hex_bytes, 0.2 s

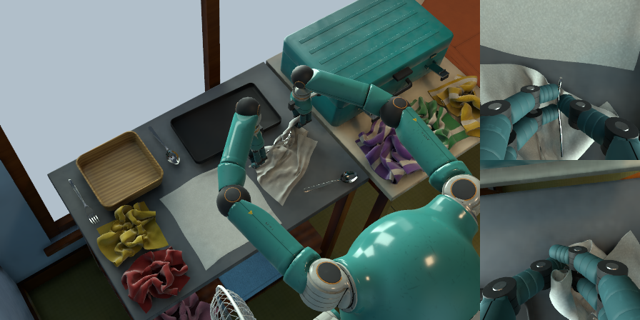R 239 1653 1173, 6 100 0, 52 -4 -85, 0, tips 0 -4 145, 12 -2 145, -12 2 147. L 83 1637 1003, 12 98 -16, -60 20 77, 0, tips 0 6 145, 12 -8 146, -12 -7 146. Base. Camera 2466, 2 85 52, 100 -2 0

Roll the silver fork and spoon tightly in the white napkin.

8007CF80A800800800FFF800800800800800800800800800800800800800800800FFF800800800800800800800800800800800800
